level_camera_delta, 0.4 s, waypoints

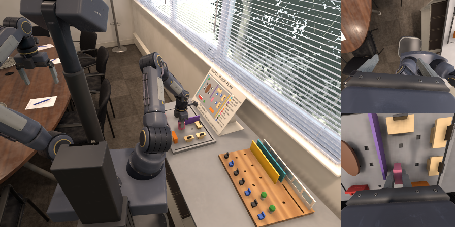R 53 890 1020, 0 100 0, 31 0 -95, 19. L -559 444 804, 0 100 0, 100 0 8, 110. Base. Camera 958, -1 62 79, 100 2 0

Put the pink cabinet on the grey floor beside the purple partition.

R500512500500498500481 L500500500 B500499500
